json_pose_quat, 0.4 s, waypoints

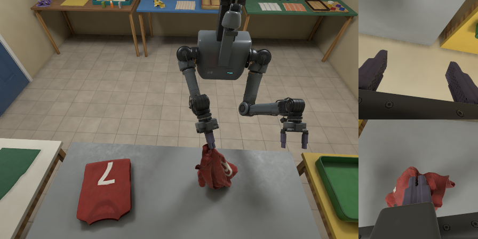R 687 -91 1147, 71 29 -65, 38 -92 0, 2. L 614 340 1068, 76 0 -64, 0 100 0, 94. Base. Camera 1201 -210 1937, -64 -4 -76, -6 100 0
{"right": {"position": [0.687, -0.091, 1.147], "rotation": [0.081, -0.890, -0.177, -0.413], "gripper": 0.002}, "left": {"position": [0.614, 0.340, 1.068], "rotation": [0.422, -0.001, 0.907, 0.002], "gripper": 0.094}, "base": [0.000, 0.000, 0.000]}

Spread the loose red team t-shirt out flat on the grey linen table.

{"right": {"position": [0.674, -0.084, 1.184], "rotation": [0.083, -0.883, -0.174, -0.427], "gripper": 0.003}}
